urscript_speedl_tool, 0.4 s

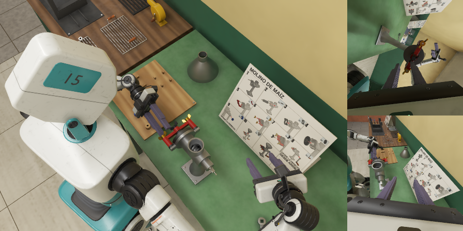R 184 940 343, -16 64 75, 98 0 21, 60. L -133 1112 542, 55 10 -83, 53 -81 26, 37. Base. Camera 2096, -8 88 48, 100 9 0

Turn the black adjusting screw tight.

speedl(in_tool([0.000, 0.000, 0.000, 0.00, 0.00, 0.00]), a=5) # right
rq_move(135) # right
speedl(in_tool([0.068, 0.000, 0.001, 0.01, -0.07, -0.47]), a=5) # left
rq_move(182) # left
set_base([0.000, 0.000, 0.000])
